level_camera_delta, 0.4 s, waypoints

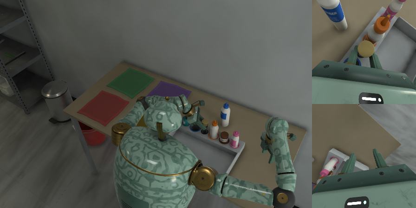R 434 1200 840, 0 100 0, 23 0 -97, 52. L 169 1271 1119, 60 79 -9, -18 2 -98, 32. Base. Camera 1379, -6 70 72, 100 8 0

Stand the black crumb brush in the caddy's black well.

R500500500 L499505500500500500496 B500500500
